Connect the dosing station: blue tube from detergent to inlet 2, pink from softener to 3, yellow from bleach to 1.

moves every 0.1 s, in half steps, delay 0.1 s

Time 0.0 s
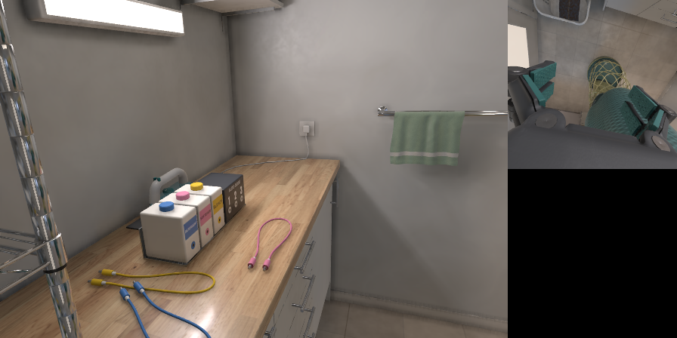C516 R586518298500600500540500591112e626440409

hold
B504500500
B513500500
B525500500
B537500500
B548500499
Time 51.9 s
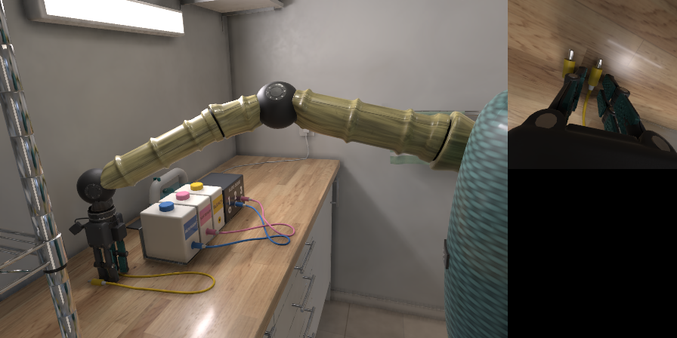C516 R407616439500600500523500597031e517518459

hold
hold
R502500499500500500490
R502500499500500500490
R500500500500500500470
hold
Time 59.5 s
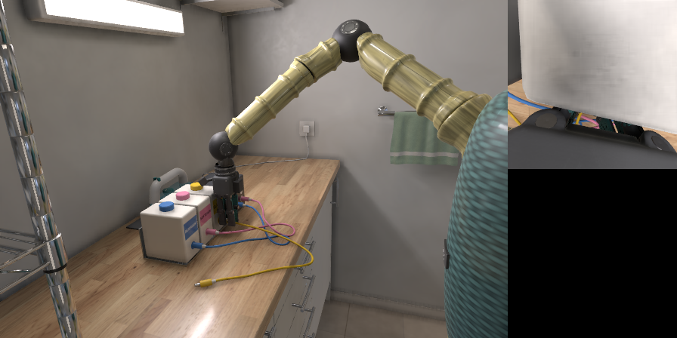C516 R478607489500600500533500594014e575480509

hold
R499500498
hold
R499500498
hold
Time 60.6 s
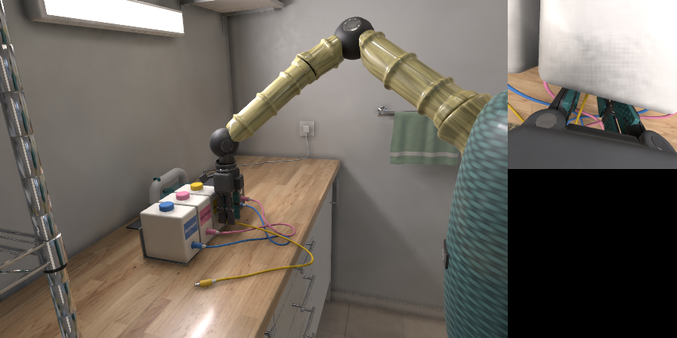C516 R481602488499600500533500594031e578476508

R518474407500480500500e498474475
R491492384500472500500e461486461
R474500373501468497500e440494451
R469500371499468498500e438498450
R472500372498468501500e437502448
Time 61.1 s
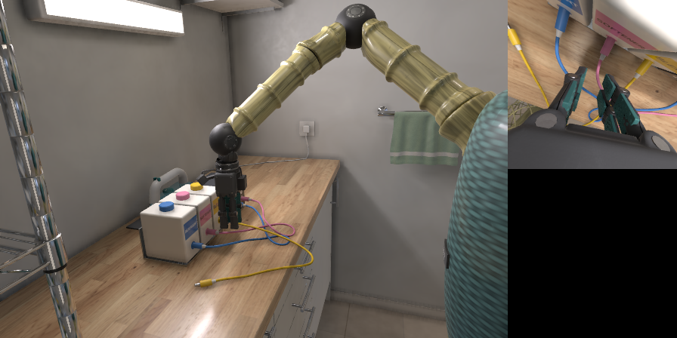C516 R481597460500600501511499599031e569471498

R473502376498468501500e437506448
R472510378500468500500e436512446
R473524389500470500500
R482538424498480501500
R492548460498490501500
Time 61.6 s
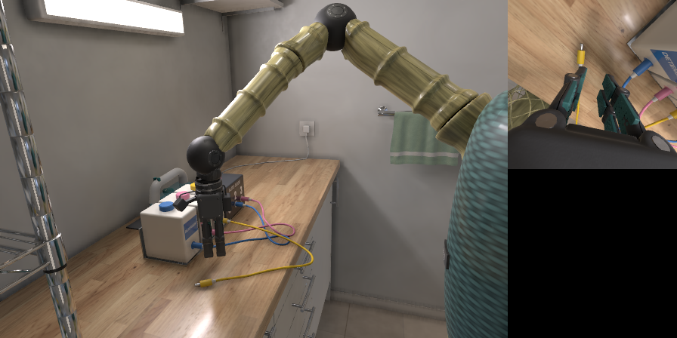C516 R473601429500600501483499599031e553474483

R500536489
R500518500
R500504500
hold
hold
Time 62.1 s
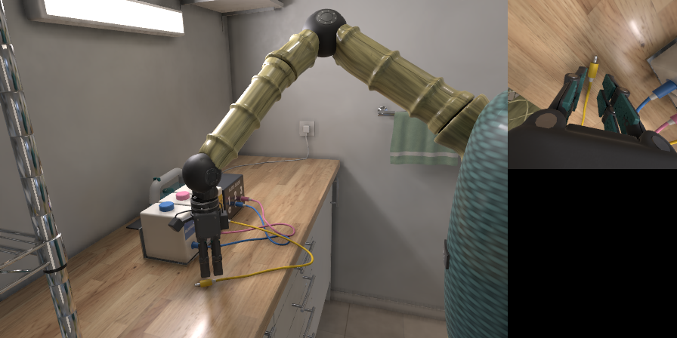C516 R473607426500600500480500598031e550476482

hold
hold
R502516499500492500500e493516511
R504534499500484500500
R504546499500488500500
R502542499500494500500
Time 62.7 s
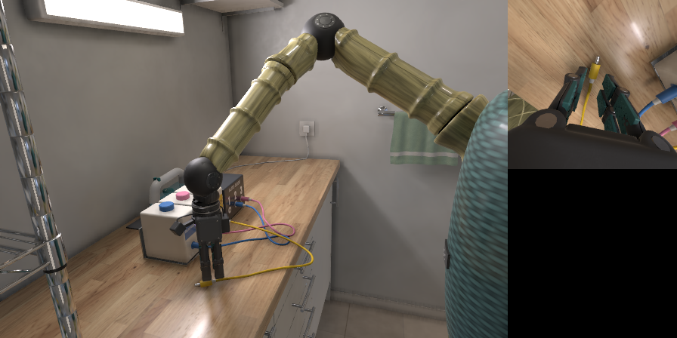C516 R473612426500600500474500596031e547480483

R501522497
R502506499
hold
hold
R499500498500500500470
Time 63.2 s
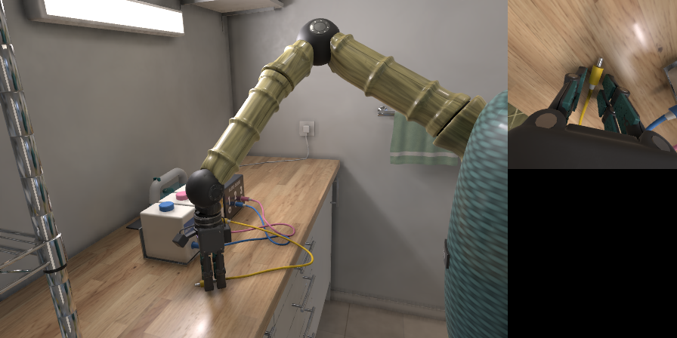C516 R474616426500600500472500596031e546482483

hold
hold
hold
hold
hold
R500480500
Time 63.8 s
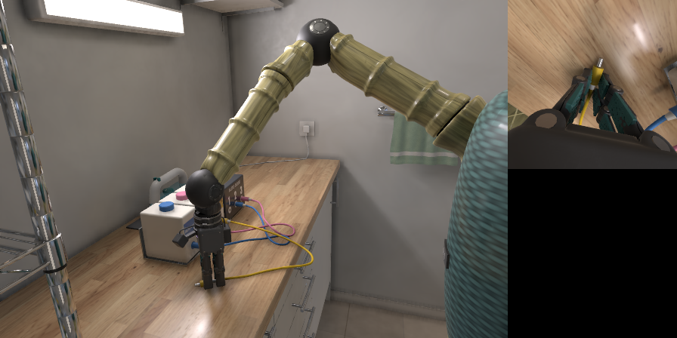C516 R474616426500600500472500596014e546482482

R501456502
R505426513500504500500e542470521
R511414532500508500500
R522438569500516500500
R531470599500522500500e567482557
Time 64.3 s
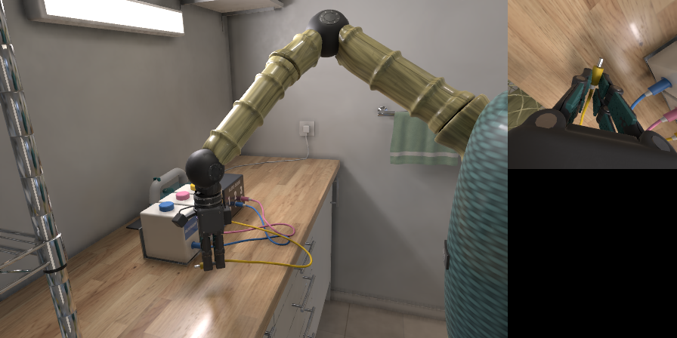C516 R475601431499600500476500597014e558473488

R534492615499526498500e568496565
R536498619500526500500e567496559
R538500618500528500500e568496554
R537498616502528499500e567498551
R536498614502526499500e567502546
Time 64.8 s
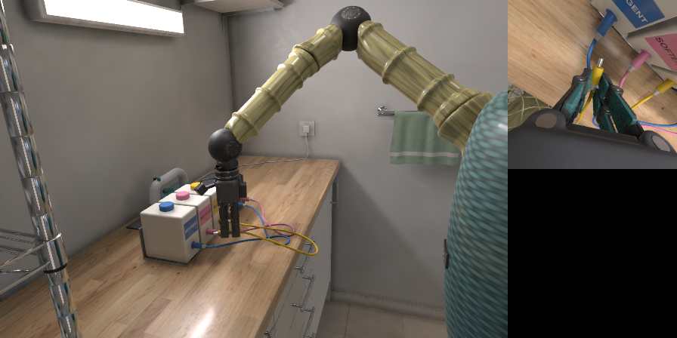C516 R485599462499600499501501600014e577473505

R536500614502526499500e566504542
R537502616503528501500e565506541
R534506615503528501500e558508539
R522516611502524499500e542516534
R506524602502522499500e520524527
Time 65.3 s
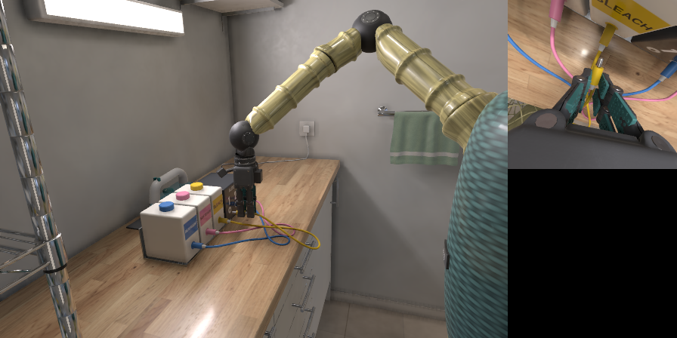C516 R495600493498600500526501597014e593476516

R483532572502514499500
R467530537
R472518512
R487506500
hold
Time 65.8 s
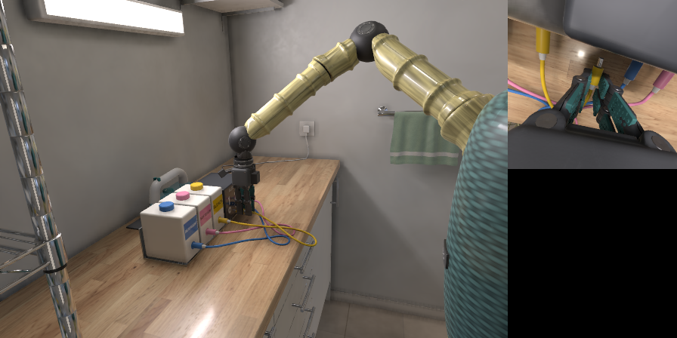C516 R490607506499600501533500594014e589481518

hold
hold
R497500499
hold
R498498501
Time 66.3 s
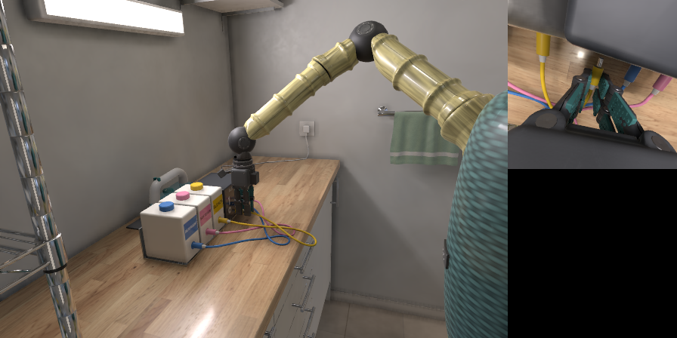C516 R490607506498600501533500594014e589481518

R494500502501502502500
R486500503
R482500504
R487498505
hold
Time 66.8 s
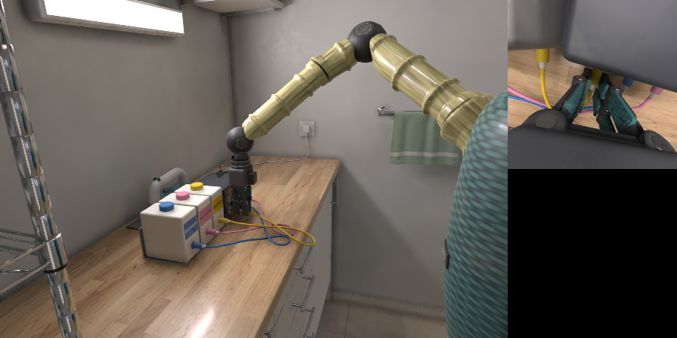C516 R488607507498600501534500594014e587482518

hold
R496500501501500502500
hold
R491498503
R484498503
R479500505
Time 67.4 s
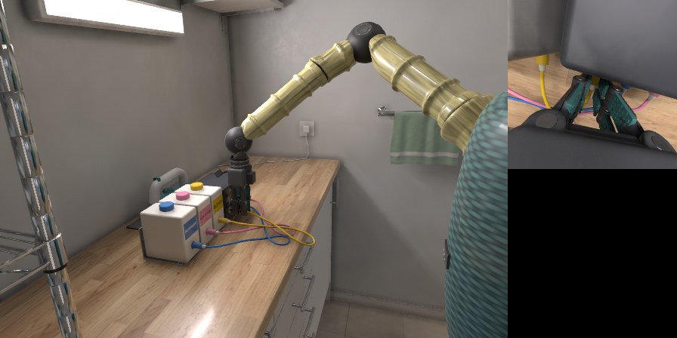C516 R487607508498600501534500594014e586482517

R479500507
R481500507
hold
hold
R498500501e508502506
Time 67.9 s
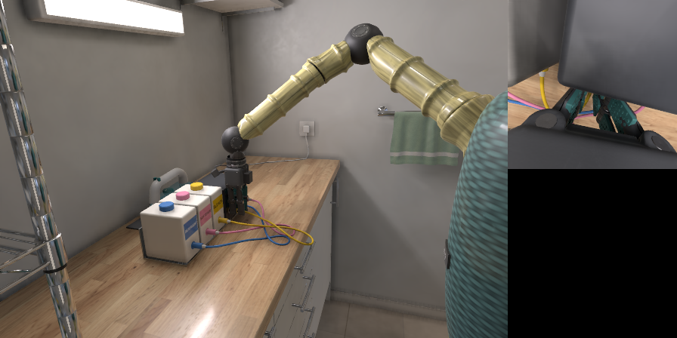C516 R485607508498600500534500594014e585483517

R504498499
hold
R503498497
hold
hold
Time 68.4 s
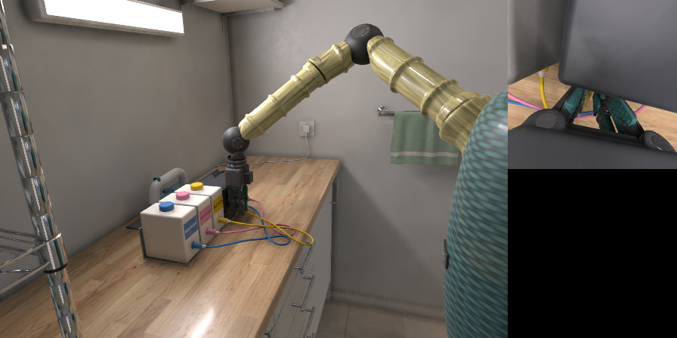C516 R485607508497600501534500594014e586483518

hold
R502498499
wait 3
R502498499500500500516
hold
hold
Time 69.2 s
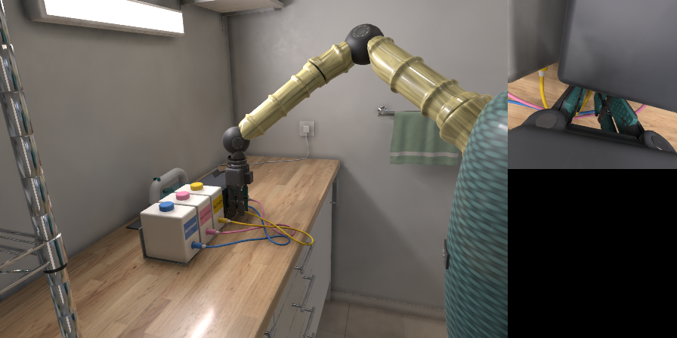C516 R485607508497600501534500594031e586483518

R499500498
hold
hold
hold
R506484498499500498500
R511466496499500496500
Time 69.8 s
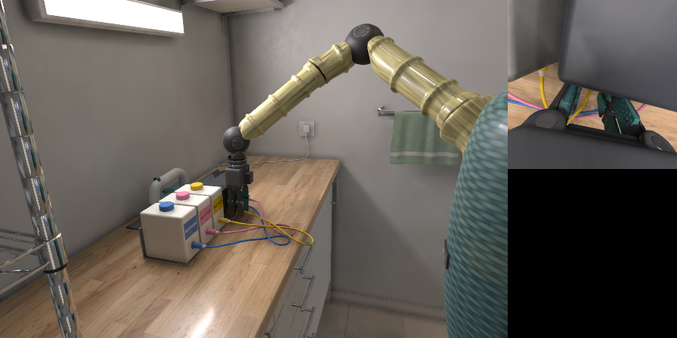C516 R485607508497600501534500594031e587482518

R522446490
R533430486499500498500e546468499
R545416482e563462499
R553410481499500498500e571458496
R553414481e570460494
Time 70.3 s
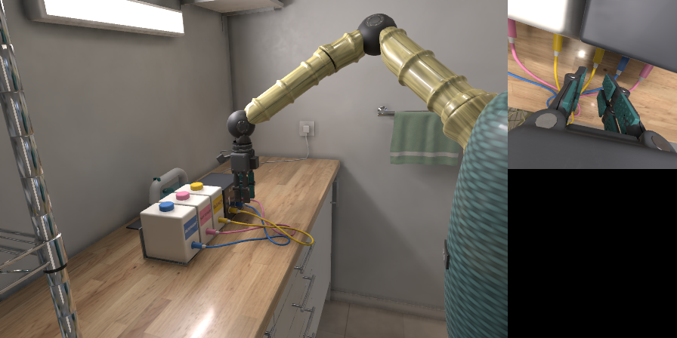C516 R494589505499600500534500594031e601473517

R546426481e560468496
R533446486e543478495
R523464492e528486496
R511482496e512494498
Re502498499
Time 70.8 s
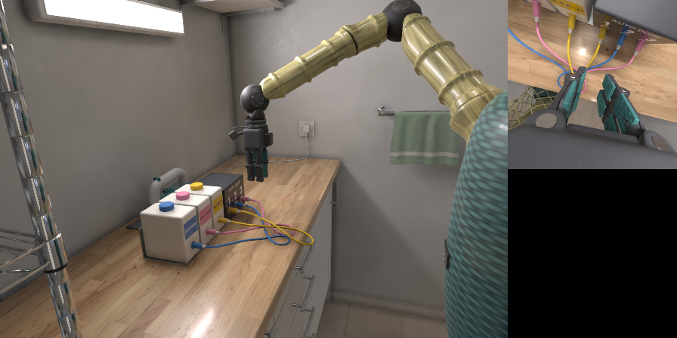C516 R503574502499600500534501594031e612467516

hold
hold
hold
hold
hold
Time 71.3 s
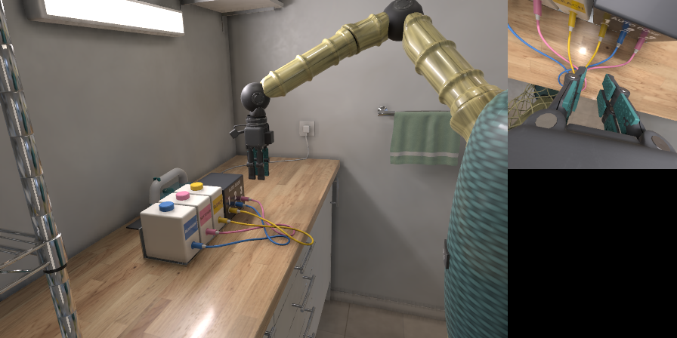C516 R503574502500600500534500594031e612467516

hold
hold
hold
hold
hold
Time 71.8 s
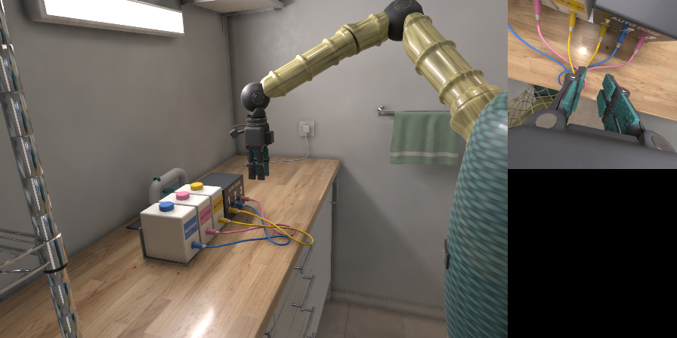C516 R503574502500600500534500594031e612467516

done
